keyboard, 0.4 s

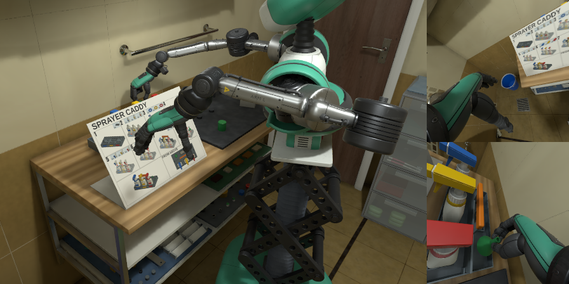R -292 674 1431, -1 100 -1, -93 -1 -37, 5, tips 15 36 124, 24 57 125, 6 54 125, -10 43 56, -22 42 51. L -93 462 718, 1 100 0, 96 -1 -27, 96, tips 15 12 123, 21 -106 124, 4 -106 125, -12 -107 122, -28 -104 102. Base. Camera 797, 2 52 86, 100 -4 0

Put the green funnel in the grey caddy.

R> d2 f32 w2 j2 x5
